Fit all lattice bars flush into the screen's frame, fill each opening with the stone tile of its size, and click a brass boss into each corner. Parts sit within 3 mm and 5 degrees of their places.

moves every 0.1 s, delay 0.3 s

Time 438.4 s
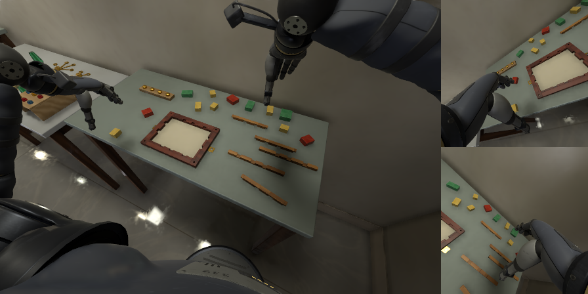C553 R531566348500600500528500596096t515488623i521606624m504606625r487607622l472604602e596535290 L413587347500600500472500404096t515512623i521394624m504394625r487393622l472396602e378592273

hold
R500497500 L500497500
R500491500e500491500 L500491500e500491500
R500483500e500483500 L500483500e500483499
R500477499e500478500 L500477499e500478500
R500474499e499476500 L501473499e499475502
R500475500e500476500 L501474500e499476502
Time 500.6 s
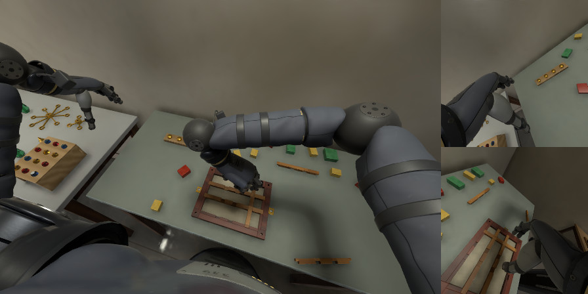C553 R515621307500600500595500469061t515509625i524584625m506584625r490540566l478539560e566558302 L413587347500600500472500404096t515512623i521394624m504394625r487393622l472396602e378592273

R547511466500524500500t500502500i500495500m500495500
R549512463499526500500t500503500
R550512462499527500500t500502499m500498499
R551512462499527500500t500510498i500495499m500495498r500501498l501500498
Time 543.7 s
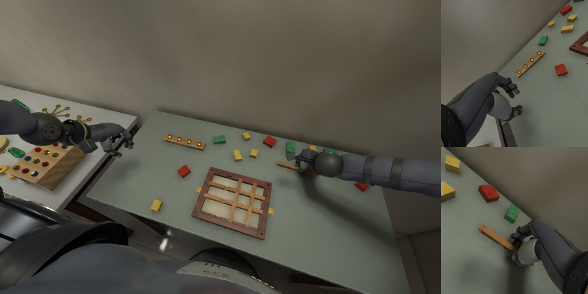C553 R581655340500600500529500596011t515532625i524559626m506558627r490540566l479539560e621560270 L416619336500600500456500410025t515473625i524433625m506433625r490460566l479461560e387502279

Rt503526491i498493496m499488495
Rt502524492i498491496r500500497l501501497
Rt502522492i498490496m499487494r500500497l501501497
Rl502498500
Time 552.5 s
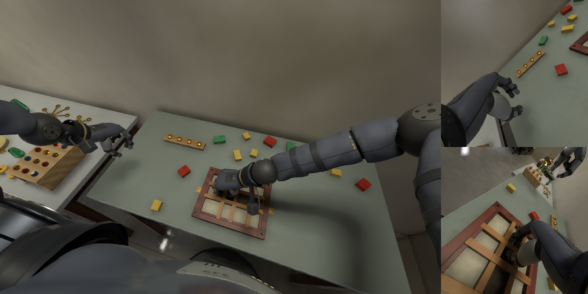C553 R503654311499600503402498522023t516528625i524566625m507566626r490540562l479537558e586552297 L416619336500600500456500410025t515473625i524433625m506433625r490460566l479461560e387502279

Rt499492500m500502500r500500502
R502500500t499492500
Rt499491500
Rt499490500
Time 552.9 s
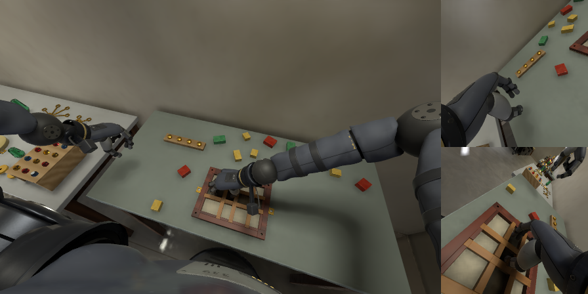C553 R503653311499600503402498522049t515517624i524581626m506582625r490541565l479538559e586552297 L416619336500600500456500410025t515473625i524433625m506433625r490460566l479461560e387502279

Rt500489500
Rt500488500
Rt500488500
Rt499487500
R503497500499500499500t499486500
R503491500497500499500
R503483503497502499500t500485500
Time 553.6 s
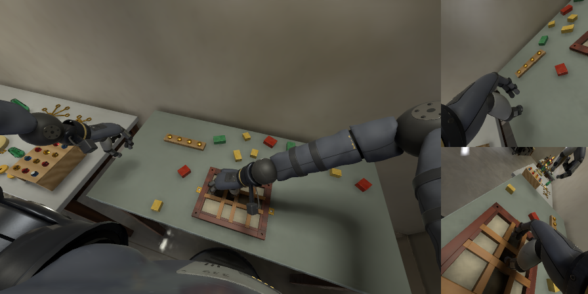C553 R503653311499600503402498522051t515516624i524582626m506582625r490541566l479539560e586552297 L416619336500600500456500410025t515473625i524433625m506433625r490460566l479461560e387502279

R502475508498506499500t500487499
R499474521499513499500t500501500
R497482540500521500500t500508500
R495491554500526500500t500509501e511527499
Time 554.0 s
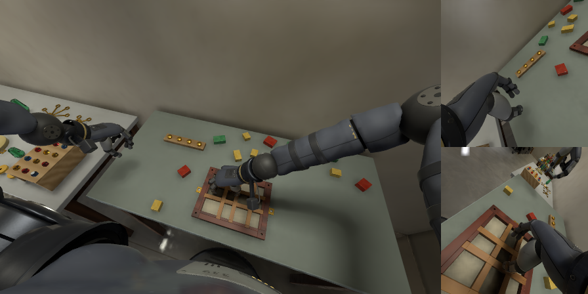C553 R503646313500600500403500526065t515502624i524582626m506582625r490541566l479539560e583542298 L416619336500600500456500410025t515473625i524433625m506433625r490460566l479461560e387502279

R495497560500529500500t500506500e511544500
R497499562500530500500e497540502
R497500562501530499500e483528506 Le500501500
R495500561501530499500e472520508
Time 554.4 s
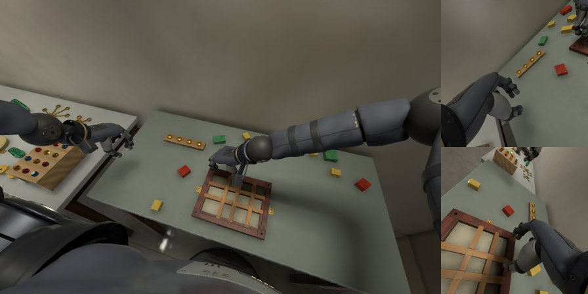C553 R501641333500600499419501558057t515510625i524582626m506582625r490541566l479539560e585550298 L416619336500600500456500410025t515473625i524433625m506433625r490460566l479461560e387502279

R494501560501530500500
R494502557502527500500e465526505
R495506550502524500500e465537501
R498511539501521499500e464538498
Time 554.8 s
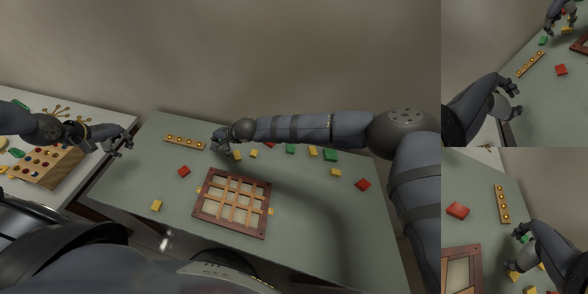C553 R500642360500600498452501588055t515511624i524582626m506582625r490541566l479539560e574560301 L416619336500600500456500410025t515473625i524433625m506433625r490460566l479461560e387502279

R499516526501516499500e468530496
R499515514501510500500e478520496
R499508506
hold
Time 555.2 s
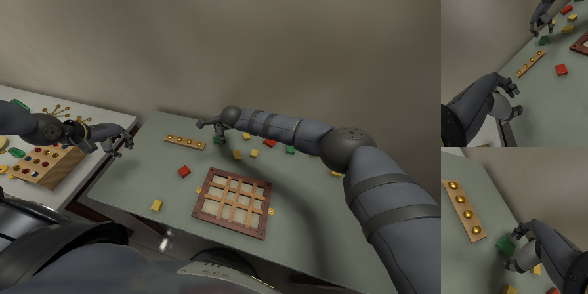C553 R498646377500600499481501598055t515511624i524582626m506582625r490541566l479539560e559574300 L416619336500600500456500410025t515473625i524433625m506433625r490460566l479461560e387502279

hold
hold
R500508499t500505500i500495500m500495500e498509498
R499516499501500500500e496517495
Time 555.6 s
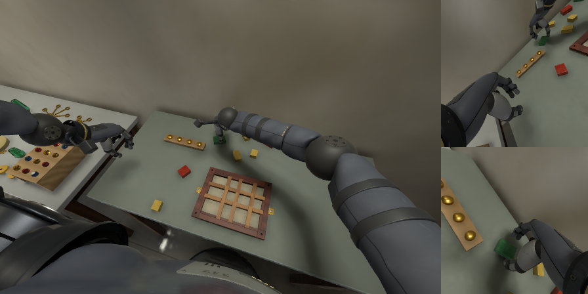C553 R498648378500600499485501599055t515511624i524582626m506582625r490541566l479539560e557576300 L416619336500600500456500410025t515473625i524433625m506433625r490460566l479461560e387502279

R499516499i500495500m500495500e495517494
R500510500t500504500i500494500m500495500e496511496
R501505500t500504500i500494500m500496500e498506498
Rt500504500i500494500m500496500
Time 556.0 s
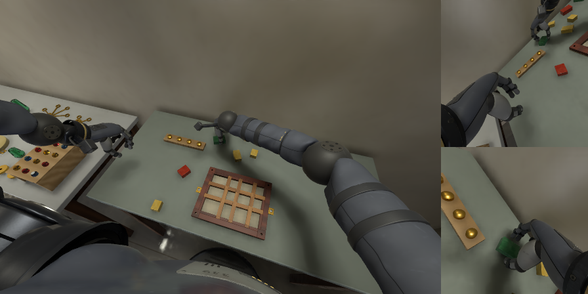C553 R498653378500600500485500599046t515516624i524577626m506577625r490541566l479539560e556581298 L416619336500600500456500410025t515473625i524433625m506433625r490460566l479461560e387502279

Rt500504500i500494500m500496500
Rt500504500i500499500m500496500
Rt500504500m500496500
Rt500499500m500496500
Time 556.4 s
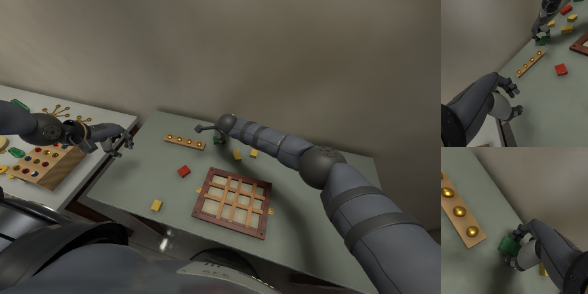C553 R498654378500600500485500599036t515520624i524570626m506572625r490541566l479539560e555583297 L416619336500600500456500410025t515473625i524433625m506433625r490460566l479461560e387502279

R500500500t500508499i499494499m500497499
Rt502525493i498485496m499489496r500500498l500501498
Rt504540484i498479493m499483492r500500497l501500497
R500499500t505543481i498478492m499481491l501500497
